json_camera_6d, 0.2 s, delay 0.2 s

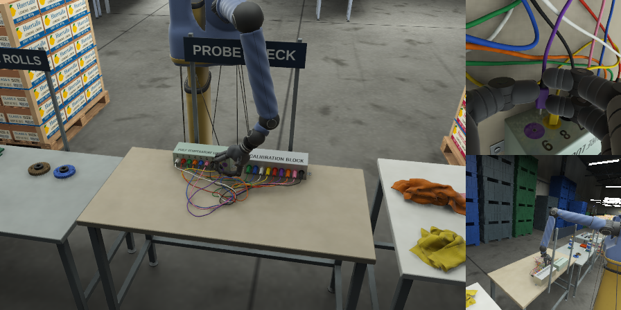R -53 78 1892, -59 60 55, -79 -56 -25, 4, tips 0 -15 159, 15 8 161, -15 13 160. Base. Camera 1123, 0 -84 -54
{"arm": {"position": [-0.053, 0.078, 1.892], "rotation": [-0.158, 0.579, -0.800, -0.793, -0.557, -0.246], "gripper": 0.004, "thumb": [0.000, -0.015, 0.159], "index": [0.015, 0.008, 0.161], "middle": [-0.015, 0.013, 0.160]}, "base": [0.000, 0.000, 0.000]}

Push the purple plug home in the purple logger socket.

{"arm": {"position": [-0.050, 0.076, 1.898], "rotation": [-0.167, 0.572, -0.803, -0.792, -0.563, -0.237], "gripper": 0.000, "thumb": [0.000, 0.005, 0.145], "index": [0.015, -0.008, 0.149], "middle": [-0.015, -0.004, 0.150]}, "base": [0.000, 0.000, 0.000]}
